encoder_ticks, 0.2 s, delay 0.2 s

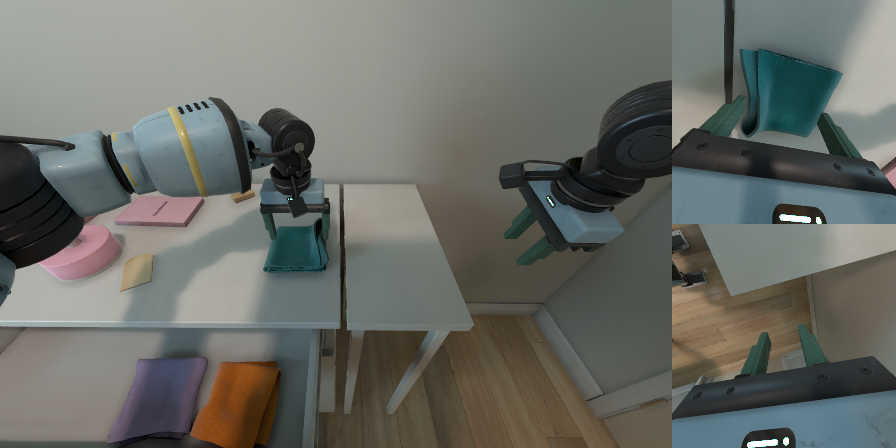R joints 148 61 -107 116 95 -84 -36, 496 -301 947, 19 1 -98, 98 -2 19, 40. L joints 129 16 -98 74 -82 86 57, 596 77 879, 1 0 -100, -1 100 0, 100. Torso joints 335. Base. Head 0 42. Camera 221 0 1242, 74 0 -67, 0 -100 0
3733,2743,833,3363,3133,1097,1639,40,3515,2234,936,2888,1111,3028,2701,100,335,0,0,2048,2047,2526

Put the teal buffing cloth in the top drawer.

3733,2743,833,3363,3133,1097,1639,40,3523,2239,940,2890,1117,3038,2699,62,335,0,0,2048,2047,2527
